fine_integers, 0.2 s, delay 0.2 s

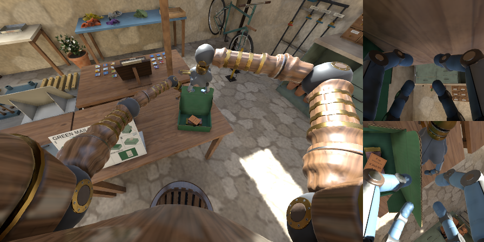R 746 -37 1106, 43 0 -91, 65 -70 30, 64, tips 0 -43 178, 42 0 178, 0 41 179, -42 0 178. L 840 -60 863, -1 -74 -67, 71 46 -53, 60, tips 0 40 179, 39 0 179, 0 -40 178, -39 0 179. Base. Camera 111 7 1626, 56 6 -83, 10 -99 0
74590,-3692,110641,26858,11331,6025,6442,0,-4294,17847,4230,9,17829,-6,4109,17863,-4225,-23,17841,84012,-6034,86316,10149,24165,-10834,5970,0,3975,17898,3920,-17,17858,10,-3956,17845,-3908,7,17865,0,0,0

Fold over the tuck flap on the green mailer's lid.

74351,-3681,108935,26775,11294,6242,5068,0,-3497,17892,3453,9,17867,-6,3366,17890,-3483,-23,17886,83990,-5999,86348,10149,24166,-10832,5983,0,3971,17902,3960,-17,17871,10,-3994,17857,-3947,7,17878,5,-9,1
